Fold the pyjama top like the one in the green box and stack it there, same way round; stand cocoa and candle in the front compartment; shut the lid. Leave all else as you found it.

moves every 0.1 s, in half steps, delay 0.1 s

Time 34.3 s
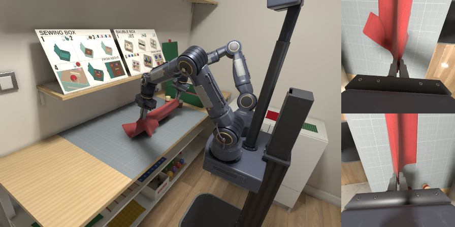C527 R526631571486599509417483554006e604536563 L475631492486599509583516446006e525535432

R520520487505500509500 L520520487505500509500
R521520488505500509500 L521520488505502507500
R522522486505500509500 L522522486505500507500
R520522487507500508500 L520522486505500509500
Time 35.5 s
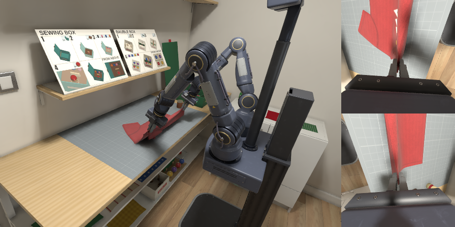C527 R537646564468592521423462551006e606531556 L486646484468592520577538450006e532530432

R512512495504500506500 L510512494504500506500
R509508495504500504500 L511514496503500504500e521494553
R507508495503500504500 L513520497504500502500e534496588
R509508495503500504500 L509510495503500504500e560498619
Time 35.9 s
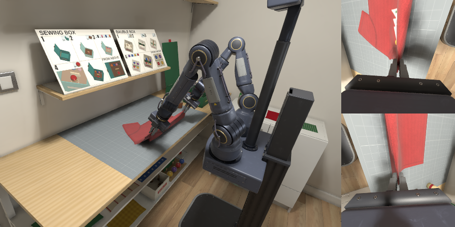C527 R539649563464590523424457549006e603530552 L488649483464590523576543451006e536529441

R512512495504500506500 L511506492504500506500
R515520492506500510500 L514510489505500512500
R516524490508500511500 L510518489508500515500
R514524489507500512500 L510520489508500515500
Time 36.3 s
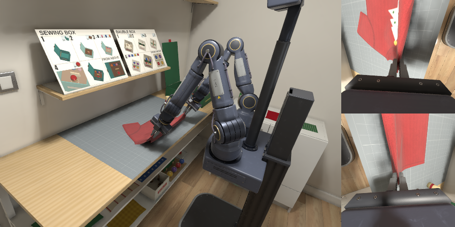C527 R542652561460588526426452548006e601532554 L491653482461588526574547452006e548531467

R514522489507500512500 L512522488507498512500
R515522487507500512500 L514524489507500512500
R515522487508500511500 L515524487508500511500
R514522489508500511500 L515522487506500510500
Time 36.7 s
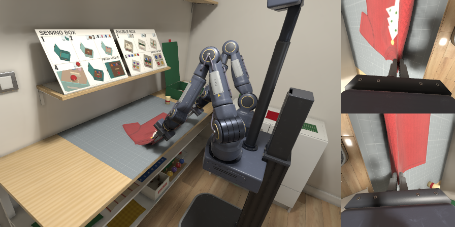C527 R545657559453582531431443545006e597538562 L493657480452582531569557455006e553542486

R514520489506500510500 L516520490506500510500
R514518489505500509500 L515518492505500507500
R513516491505500507500 L513516491504500506500
R511512492504500506500 L512514490504500506500
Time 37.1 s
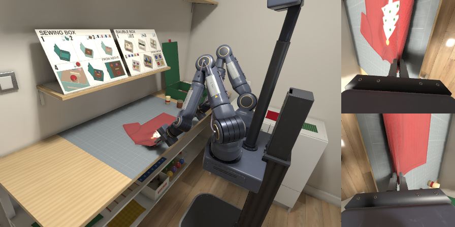C527 R547662558448578534435437543006e591546568 L496661478447578534565563457006e551552495

R511510492504500504500 L509512491504500504500
R507508495503500504500 L508508493504500504500
R504506496 L505506494
R504502497501500503500 Le502512510
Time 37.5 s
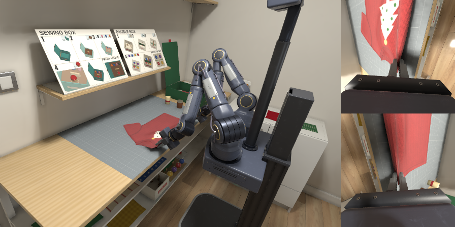C527 R549665556444575536437433541006e587552571 L498664477444574536562567459006e549559499

hold
hold
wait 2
R501500498501500498500
R501500498501500498509 L503500499500500500509
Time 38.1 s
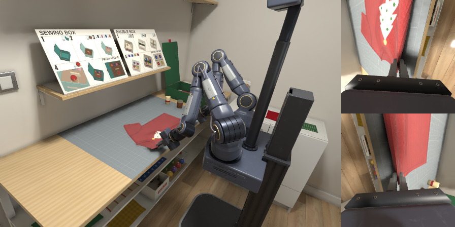C527 R550665556443574536438433541006e586553572 L498665477444574537562567459006e549560501

hold
R501498498500500500516 L503500499500500500516
R502498496
hold
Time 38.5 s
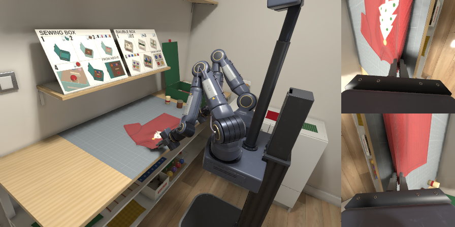C527 R549665556444574537438433540012e586553571 L498665477444574536562567459006e549561501

hold
R501500498
hold
hold
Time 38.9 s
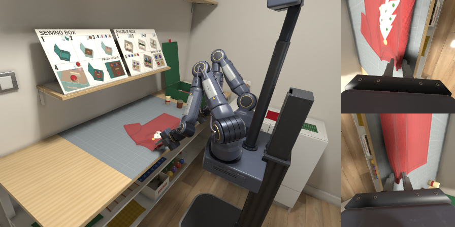C527 R550665556444574537438433540022e586553571 L498665477444574536562567459022e549561501

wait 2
R511496492498500495500 L511498492497500496500
R520494486495500491500 L520496486495498493500
R528490480494500490500 L528492480494498490500
R530490479491500487503 L530490479493500488503
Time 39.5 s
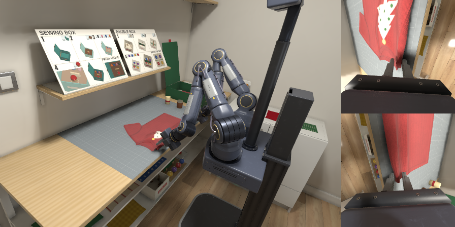C527 R551665555446577536436436541022e587551570 L500665476445576535564565458022e550559500

R524486483491500487500 L524486483492500485500
R517482488491500487505 L518484486492500485505
R512480495492500485500 L513480491492500485500
R506476496492500485507 L507478495489500486507
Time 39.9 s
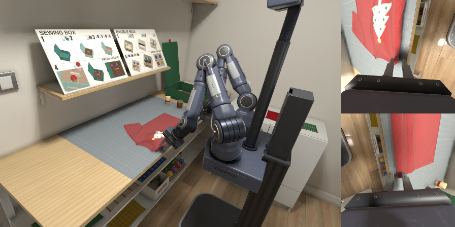C527 R556662551454583530430445545022e593543566 L505662472453583530570556455022e552548493

R504472496491500487500 L504472497489500486500
R503470495491500487500 L504470497491500487500
R504472497492500489500e537460452 L504472497493500488500
R501476498493500492500e529470459 L501476498495500493500
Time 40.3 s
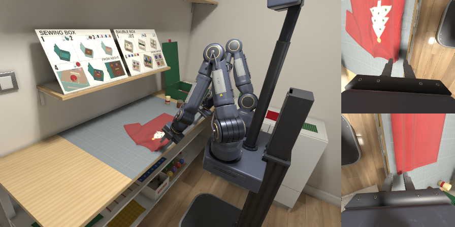C527 R557657551463589525425455548029e603533557 L506657472463589524575545452029e556534476

R499484497e518484478 L499484497
Le500494487
hold
hold
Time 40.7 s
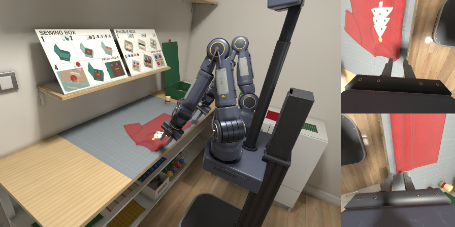C527 R557653550466591522423460550029e607529552 L506654472465591522577541451029e556528465

hold
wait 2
L502500496
hold
hold
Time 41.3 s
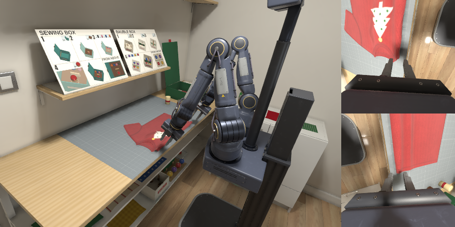C527 R557654551466591522423460550029e607529552 L506654471465591522577541451029e556528466

hold
R493494505497500496503 L493496505497500496503
R483492512496500494507 L485494513495500493507
R478490514496500494500 L480498514497500492500e431486390
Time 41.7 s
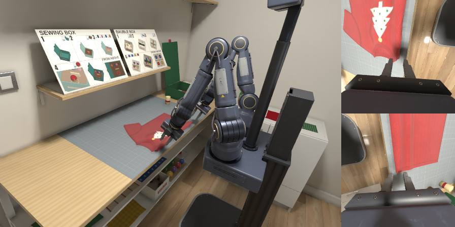C527 R556653552468592521423461550029e607529552 L505654472467592521577539450029e554527463

R481492511 L479494510498500495500e428498380
R483492512497500496500 L479488510497500496500e440504392
R484492510497500496500 L484486510497500496500e457508425
R480492514496500494504 L479488516496500496504e460514449
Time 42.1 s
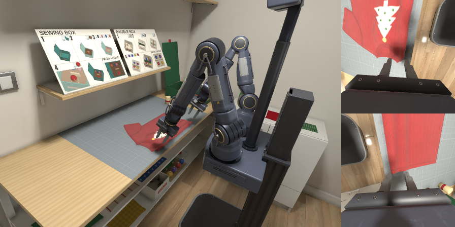C527 R552652554471594519421465551036e607528551 L501652474471594519579535450036e541526440

R469492523494500490500 L468490524494500490500e455520464
R460492527490500488504 L459492529493500488504
R455494529490500488500 L457494532492502485500
R455496529491498487503 L457496532491502487503
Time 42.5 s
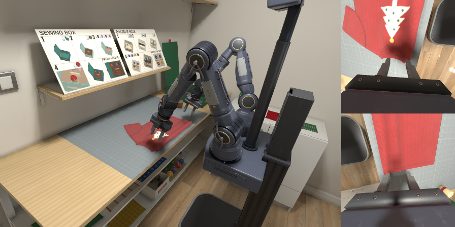C527 R544650559478596514419474553044e606531556 L493650480478596514581526448044e532530433

R455500529493498488500 L456498530493500488500
R455502529492500489500 L454502531493500488500
R455506529492500489500 L454506531492500489500
R456510530494500490505 L454512531494500490505
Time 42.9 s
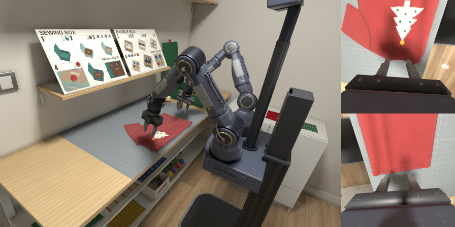C527 R534650565487599508417485554047e600537563 L483650486488599508583515446047e523536435

R455514532494500490500 L455514529494500490500
R456518530495500488500 L455516527494500490500
R457520528494500490500 L457520528494500490500
R463520524494500490503 L463520524494500490503
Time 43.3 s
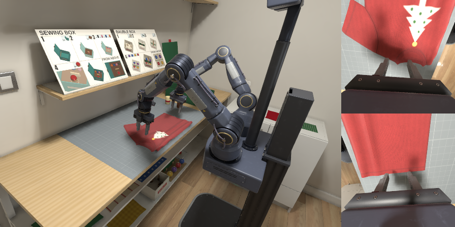C527 R524654572495600503416494554052e591546569 L473654493496600503584505446052e514545441

R472516520495500493500 L472516520495500493500
R478512514497500496500 L480512514497500496500
L490506506
hold
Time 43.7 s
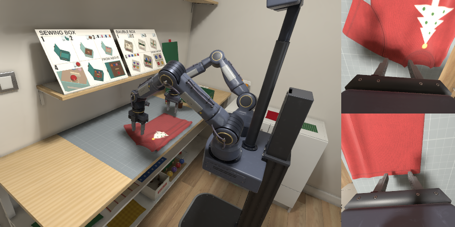C527 R518657576500600499416500554055e584554571 L467657497501600500584499445055e508553447

R503498499
R502498501500500500500
hold
R501498498
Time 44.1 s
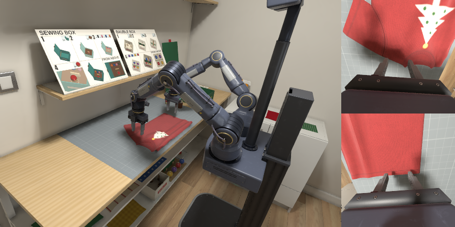C527 R519657576500600500416500554055e584555571 L467657497500600500584500446055e508553447

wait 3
R501500498
hold
hold
R503498499
hold
R503502499 L503502499
R503506499 L502506501
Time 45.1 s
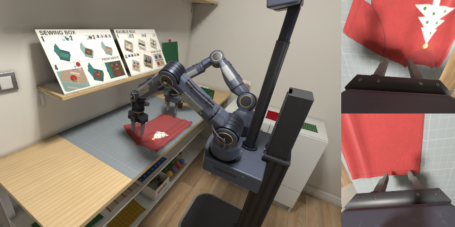C527 R518657576500600500416500554055e584555571 L467657497500600500584500446055e508553447

R502510501 L500510500
R502510501 L500510500
R502510501 L500510500
R503510499 L502510501
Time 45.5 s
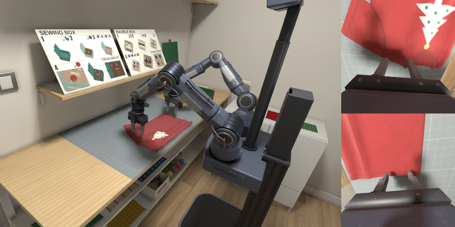C527 R518659576500600500416500554055e583556572 L467659497500600500584500446055e507554448

R502510501 L502510501
R502510501 L502510501
R502510501 L500510500
R503510499 L500510500
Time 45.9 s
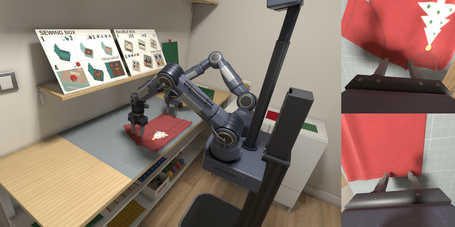C527 R519662576500600500416500554055e582557572 L467662497500600500584500446055e506555449

R503510499 L500510500
R503510499 L502510501
R502510501 L502510501
R502512501 L503510499
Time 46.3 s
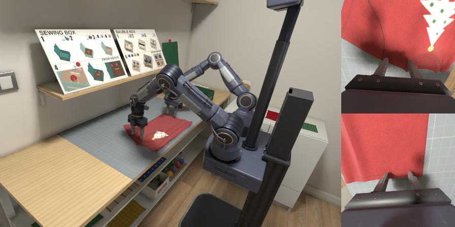C527 R519664576500600500416500554055e582558572 L467664498500600500584500446055e505557449

R502510501 L501510498
R503510499 L503510499
R503510499 L502510501
R503512499 L502510501
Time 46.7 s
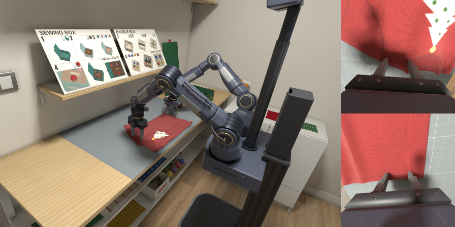C527 R519667576500600500416500554055e581559573 L467667498500600500584500446055e505558450

R501510498 L501510498
R501510498 L501510498
R501508498 L501510498
R501498498 L503498499
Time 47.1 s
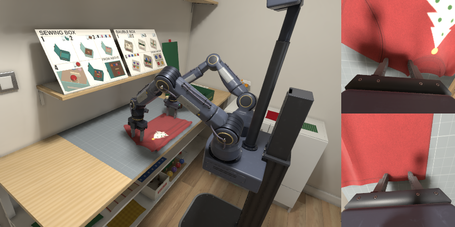C527 R519669576500600500416500554055e580561573 L467669498500600500584500446055e504560451

hold
hold
hold
hold
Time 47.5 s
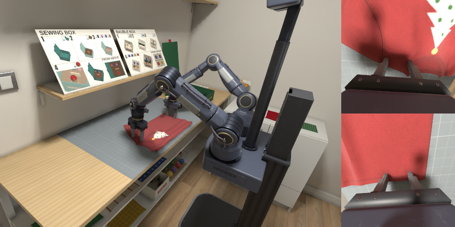C527 R519669576500600500416500554055e580561573 L467669498500600500584500446055e504560451

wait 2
R503500499 L501500498
R503502499 L501502498
R502504501 L501504498
R503504499501500498492 L501504498500500500492
L503504499
R504504497500500500490 L504504497500500500490
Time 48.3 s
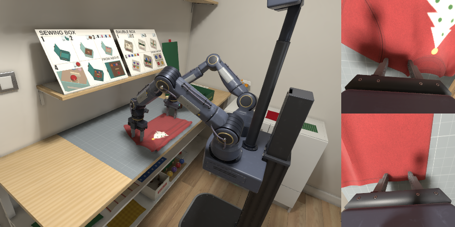C527 R519669576500600500416500554055e580561573 L467669498500600500584500446054e504560451

R506504496 L506504496500500500492
R509504495 L507504495500500500490
R509504495500500500490 L507504495
R509504495501500498490 L507504495500500500490
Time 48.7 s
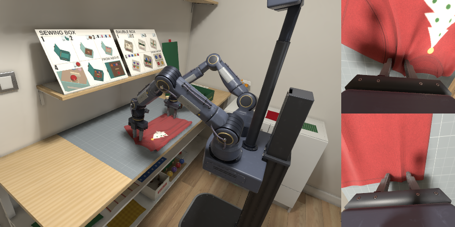C527 R519669576500600500416500554039e580560573 L467669497500600500584500446035e504559450

R509504495501500498490 L508504493498500499490
R509506495500500500490 L507504495500498500494
R508506497500500500493 L507504495
R509504495498500499490 L507504495500500500492
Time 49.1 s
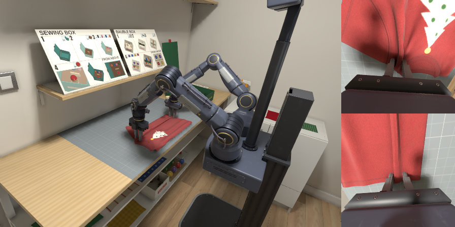C527 R520669575500600500416500554020e580560573 L469669497500600500584500446020e505559450

R509504495 L507504495
R509506495500500500492 L507504495498500499495
R509506495 L508504493
R506504496 L508504493
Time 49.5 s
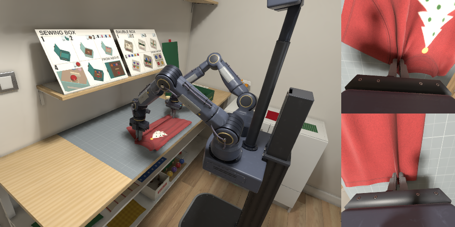C527 R521669575500600500416500554006e581559573 L469669496500600500584500446007e505558450

R509504495 L508504493
R510506494 L508504493
R509504495 L507504495
hold
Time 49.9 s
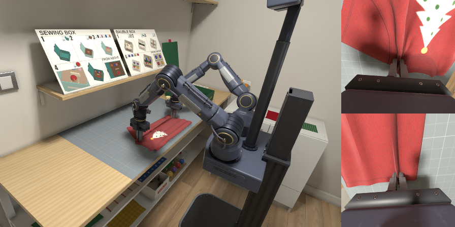C527 R522669574499600500416499554006e581558572 L470669495500600500584500446006e505557449

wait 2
R505498498 L504498496500500500500
R508492497 L506492496
R508484497 L506484496500500500495
R506478496500502500500 L506476496
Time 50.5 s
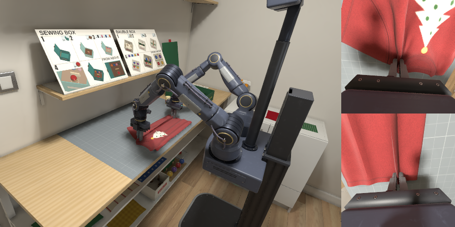C527 R523669574500600500416500554006e582558572 L471669495500600500584500446006e506557449

R507474495 L507474495
R507472495 L510472494499502502500
R510468494 L510468494
R511466492499502497500 L511466492
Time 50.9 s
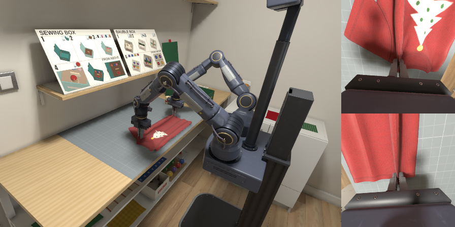C527 R524664573500600500416500555006e584554571 L472665494500600500584500446004e508553447

R511466492 L513466491
R511466492500500500500 L513466491
R516466490 L513466491
R519468489 L516466490
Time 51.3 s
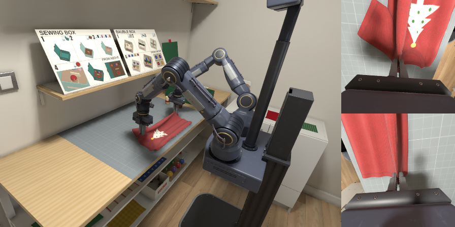C527 R526658572501600500417501556006e588550570 L474658493499600500584500445004e511548444

R517468488 L518466491
R517468488 L519468489
R519468489 L517468488
R520468487 L518470486
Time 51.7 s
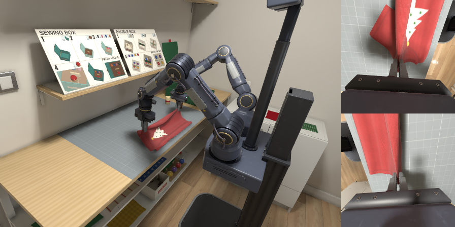C527 R529650569501600500417500555006e592545568 L478650491499600500584500445004e515543441

R519468489 L520470487
R520470487 L520470487
R520472487 L520470487
R520472487 L520470486
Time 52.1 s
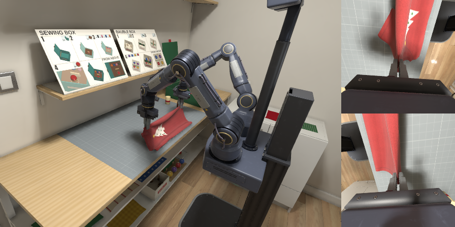C527 R533644567501600500417501555006e598541566 L481644488499600500584500445004e519539437

R522472486 L523472485
R523472485 L522472486
R523472485 L523472485
R522474486 L523474485
